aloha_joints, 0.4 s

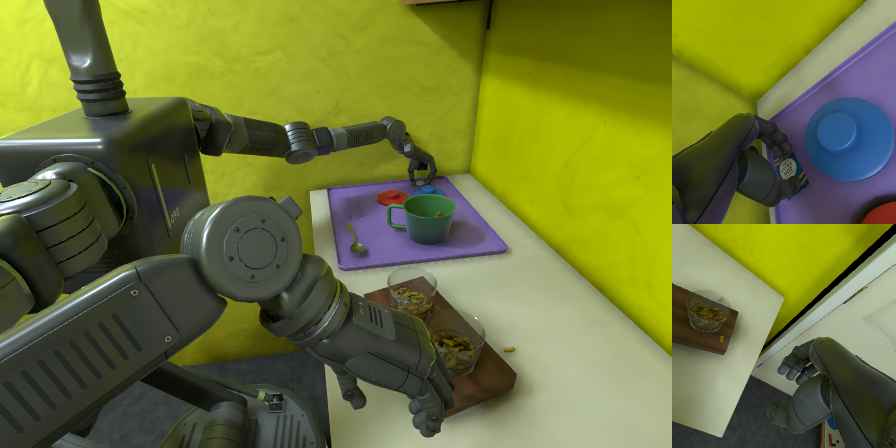R joints 96 89 -82 130 -107 71 -136, 392 -350 208, 0 0 -100, 100 0 0, 40, tips 15 19 124, 21 75 125, 5 74 125, -12 74 122, -27 77 109. L joints 60 42 -27 36 45 -52 -11, 629 576 20, -1 12 -99, -98 -19 -1, 32, tips 15 -23 124, 23 -69 125, 6 -70 125, -10 -40 66, -21 -39 60. Torso joints 274. Base. Camera 364 -582 541, -3 87 -50, 100 -1 -8
[1.041, 0.725, -0.472, 0.629, 0.784, -0.911, -0.194, 0.33, 0.015, -0.023, 0.124, 0.023, -0.069, 0.125, 0.006, -0.070, 0.125, -0.010, -0.040, 0.066, -0.021, -0.039, 0.060, 1.678, 1.550, -1.425, 2.270, -1.874, 1.241, -2.376, 0.42, 0.015, 0.019, 0.124, 0.021, 0.075, 0.125, 0.005, 0.074, 0.125, -0.012, 0.074, 0.122, -0.027, 0.077, 0.109, 0.274, 0.000, 0.000, 0.000]

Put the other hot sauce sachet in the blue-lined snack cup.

[1.039, 0.727, -0.472, 0.635, 0.783, -0.917, -0.190, 0.33, 0.015, -0.024, 0.124, 0.023, -0.070, 0.125, 0.006, -0.070, 0.125, -0.010, -0.041, 0.066, -0.021, -0.039, 0.059, 1.678, 1.550, -1.425, 2.269, -1.873, 1.241, -2.376, 0.42, 0.015, 0.019, 0.124, 0.021, 0.075, 0.125, 0.005, 0.074, 0.125, -0.012, 0.074, 0.122, -0.027, 0.077, 0.109, 0.274, 0.000, 0.000, 0.000]
